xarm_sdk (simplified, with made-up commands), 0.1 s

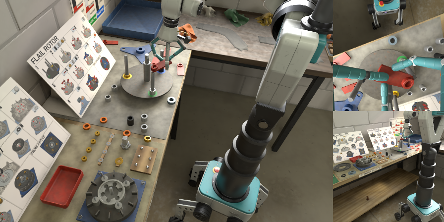R 449 -76 952, 5 5 -100, 62 78 7, 21, tips 0 -6 157, 22 1 165, -22 3 165. Base. Camera 110 739 1624, 25 -64 -73, -91 -41 5
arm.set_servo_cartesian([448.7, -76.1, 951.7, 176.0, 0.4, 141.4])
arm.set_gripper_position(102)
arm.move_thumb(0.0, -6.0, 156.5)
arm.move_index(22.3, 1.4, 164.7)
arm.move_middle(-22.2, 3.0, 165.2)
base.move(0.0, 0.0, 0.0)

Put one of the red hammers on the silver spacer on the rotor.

arm.set_servo_cartesian([448.9, -57.4, 948.3, 167.1, 0.2, 140.3])
arm.set_gripper_position(31)
arm.move_thumb(0.0, -6.2, 156.8)
arm.move_index(-1.8, -1.4, 152.3)
arm.move_middle(2.6, -1.0, 151.9)
base.move(0.0, 0.2, 0.0)
